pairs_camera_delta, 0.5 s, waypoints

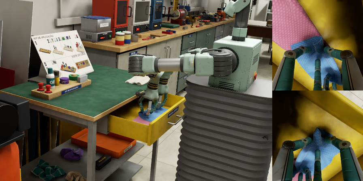R 128 91 1979, -18 91 37, 86 33 -39, 41, tips 0 -28 146, 25 14 147, -25 14 147. L 61 121 1857, -19 91 36, -86 -33 39, 40, tips 0 28 147, 24 -14 146, -25 -14 146. Base. Camera 1382, 6 -95 -31

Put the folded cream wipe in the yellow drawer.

R: position x=+40 y=-47 z=-36 rotation rx=-2.6 ry=+1.1 rz=-3.9 grip=+1 thumb thumb_x=+0 thumb_y=+0 thumb_z=+0 index index_x=+0 index_y=+0 index_z=+0 middle middle_x=+0 middle_y=+0 middle_z=+0 | L: position x=+39 y=-43 z=-33 rotation rx=-2.3 ry=+1.4 rz=-4.5 grip=-1 thumb thumb_x=+0 thumb_y=+0 thumb_z=+0 index index_x=+1 index_y=+0 index_z=+0 middle middle_x=+0 middle_y=+0 middle_z=+0 | base forward=+0 left=+0 turn_left=+0.0
